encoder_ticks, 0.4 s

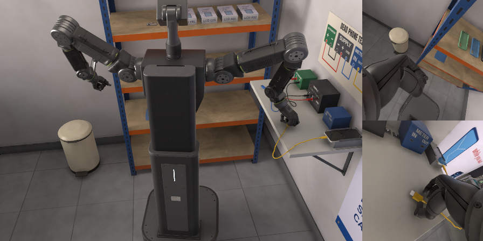R joints 18 121 -84 132 -132 60 -14, 103 -547 6, 0 0 -100, -54 -84 0, 13, tips 14 21 91, 14 57 92, 5 36 62, -9 34 55, -18 33 50. L joints 14 136 -72 134 31 17 152, 273 393 113, 25 -78 -57, -53 -60 60, 0, tips 18 -37 68, 15 -40 105, 5 -37 63, -8 -33 56, -19 -32 50. Torso joints 714. Base. Camera -1220 -173 1026, 79 10 -60, 9 -99 -4
2250,3424,1093,3555,541,2731,1891,13,14,21,91,14,57,92,5,36,62,-9,34,55,-18,33,50,2206,3597,1231,3573,2402,2238,3780,0,18,-37,68,15,-40,105,5,-37,63,-8,-33,56,-19,-32,50,714,0,0,2048

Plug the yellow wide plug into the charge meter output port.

2248,3403,1085,3545,522,2732,1904,13,13,21,91,14,57,92,5,36,62,-9,34,55,-18,33,49,2207,3597,1231,3574,2402,2237,3779,0,18,-37,68,15,-40,105,5,-37,63,-8,-34,56,-19,-32,51,714,0,0,2048
